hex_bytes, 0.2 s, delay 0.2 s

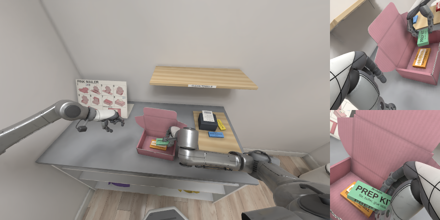R 21 574 355, -28 96 -2, -1 2 100, 35, tips 14 25 134, 25 75 136, 7 77 135, -11 76 131. L -271 490 389, 6 100 6, -77 8 -63, 30, tips 13 -19 134, 16 -83 135, 6 -47 80, -11 -43 71. Base. Head -7 42. Camera 682, 0 68 74, 100 0 0

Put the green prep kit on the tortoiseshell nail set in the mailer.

87181B8247CC7C9892CD27F37FF8008008008008008008008008008007F6809804800800800B67800800800800800800800800800800800800800800800800800
